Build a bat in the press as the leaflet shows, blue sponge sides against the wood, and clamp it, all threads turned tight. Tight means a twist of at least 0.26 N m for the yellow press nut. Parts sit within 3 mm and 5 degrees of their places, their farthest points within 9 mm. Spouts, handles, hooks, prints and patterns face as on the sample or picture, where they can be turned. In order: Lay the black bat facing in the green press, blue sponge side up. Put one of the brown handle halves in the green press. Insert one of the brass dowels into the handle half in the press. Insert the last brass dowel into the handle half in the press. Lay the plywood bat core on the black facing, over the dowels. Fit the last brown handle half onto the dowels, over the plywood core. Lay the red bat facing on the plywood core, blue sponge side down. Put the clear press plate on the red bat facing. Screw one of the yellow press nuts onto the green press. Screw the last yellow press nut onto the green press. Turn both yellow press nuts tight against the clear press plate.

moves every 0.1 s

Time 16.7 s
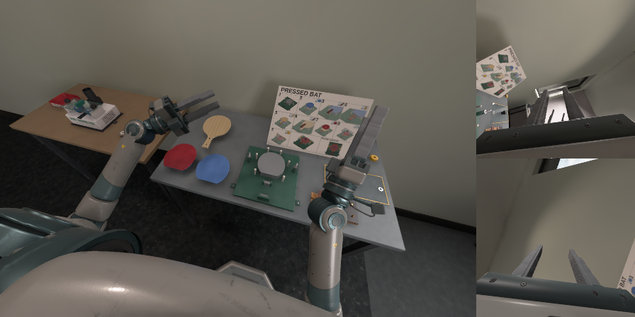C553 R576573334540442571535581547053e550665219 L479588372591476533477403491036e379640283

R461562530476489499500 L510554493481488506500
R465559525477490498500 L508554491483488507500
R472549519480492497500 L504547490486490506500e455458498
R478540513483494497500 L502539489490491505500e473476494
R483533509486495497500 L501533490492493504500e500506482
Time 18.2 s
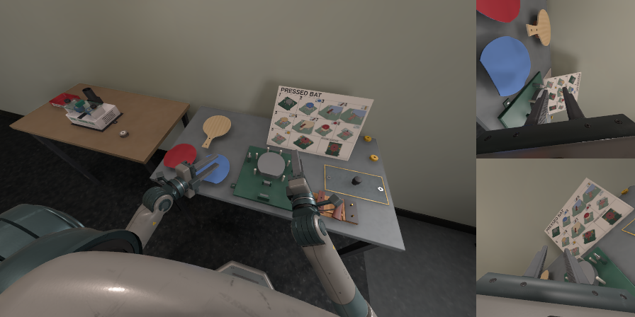C553 R549631347511512599550585484043e583661216 L473650356558524578500405530036e399654229

R501551484478494486500 L469557471497481513500e593501421
R506549481478495486500 L468553471499482513500e591494429
R510547479479495485500 L469546473500483512500e583488441
R514544477479495484500 L473536477500486509500e566487457
R518542476480495483500 L479526483500489507500e546489471
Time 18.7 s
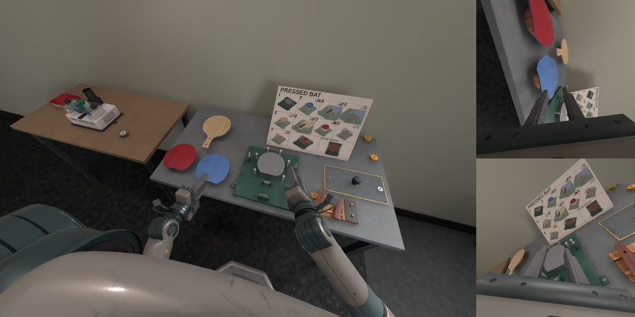C553 R551650340510538592567566466043e593657218 L460669346533533588508406532036e430653203

R522539474480495483500 L487516490e527493484
R527537473481496482500
R531533472481496482500 L497503498
R532528474483496482500
R524519480488497487500
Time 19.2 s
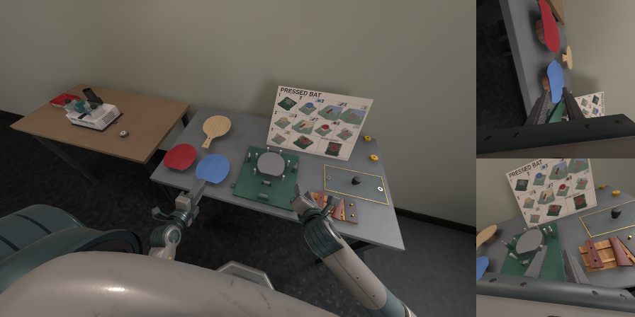C553 R561664330516557580582537457043e605652217 L457673344527534590510406533036e436651198

hold
hold
hold
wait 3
R499501500
R498501499 L499502499
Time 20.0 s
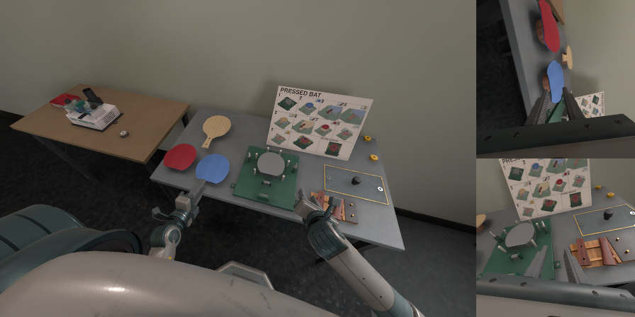C553 R565667327519561577585529456043e608650217 L457673344527534590510406533036e436651198

hold
hold
hold
R502502498499500499500
R514507491495499494500
R527512483491497488500
